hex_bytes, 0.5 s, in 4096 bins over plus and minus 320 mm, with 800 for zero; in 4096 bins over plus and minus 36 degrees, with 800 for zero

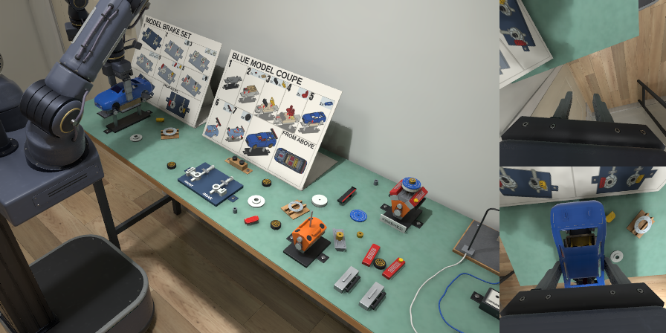R -431 687 1285, 1 100 -1, 74 -1 -67, 78. L -602 643 1510, -9 97 21, -93 0 -38, 39. Base. Camera 807, 0 62 79, 100 -1 0

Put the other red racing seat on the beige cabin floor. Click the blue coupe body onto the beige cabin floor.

8007FE85080080080065D800800800800800800A5D800800800
